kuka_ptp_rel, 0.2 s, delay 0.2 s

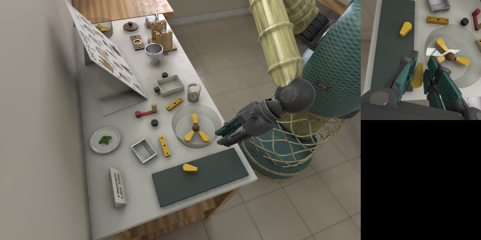R joints 133 22 53 108 90 74 111, 771 -68 941, 47 -31 -83, -55 -84 1, 22. Torso joints 448. Base. Camera 1090 71 1483, -38 -43 -82, -78 63 3

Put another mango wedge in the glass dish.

PTP_REL {A1 1.29, A2 5.16, A3 -1.26, A4 2.71, A5 -1.57, A6 -2.08, A7 -5.64}
GRIP(19.2)
